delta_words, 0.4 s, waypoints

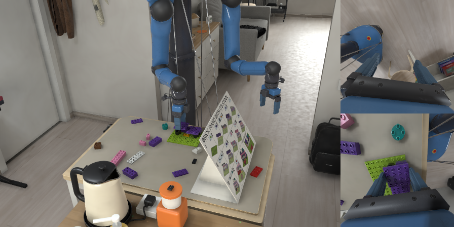R 4 874 1446, 0 100 0, 36 0 93, 63. L 483 867 1560, 0 100 0, 45 0 -89, 94. Base. Camera 938, -3 49 87, 100 6 0

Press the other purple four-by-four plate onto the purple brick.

R down 8 near 2 close 10 L right 0 tipaway 0 B500500500
